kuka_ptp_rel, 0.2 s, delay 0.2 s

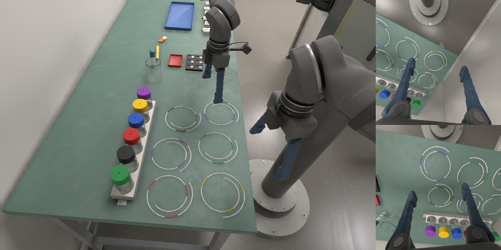R joints 93 38 -96 111 123 -103 105, 473 -132 955, 0 0 -100, 0 100 0, 124. L joints 96 51 -87 119 136 -117 108, 446 208 1030, 0 0 -100, 0 100 0, 124. Camera 727 450 1490, -18 -61 -77, -97 24 3

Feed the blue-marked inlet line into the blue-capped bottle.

R: PTP_REL {A1 -1.11, A2 0.44, A3 0.73, A4 1.25, A5 -0.65, A6 -0.53, A7 -4.86}
R: GRIP(84.0)
